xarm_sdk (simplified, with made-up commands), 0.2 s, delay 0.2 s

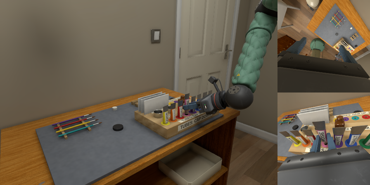R 470 -435 99, 89 -23 -40, -26 -97 0, 22. L 841 -36 624, 0 0 -100, 0 -100 0, 110. Camera 327 302 403, 44 -84 -31, -89 -45 -3
right.set_servo_cartesian([470.2, -434.9, 99.0, -179.9, -66.7, -14.9])
right.set_gripper_position(168)
left.set_servo_cartesian([841.1, -36.4, 624.0, -179.9, 0.2, 0.0])
left.set_gripper_position(850)

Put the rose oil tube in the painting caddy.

right.set_servo_cartesian([470.2, -435.4, 83.6, -179.7, -66.2, -15.1])
right.set_gripper_position(150)
left.set_servo_cartesian([840.3, -36.2, 624.6, -179.9, 0.1, 0.0])
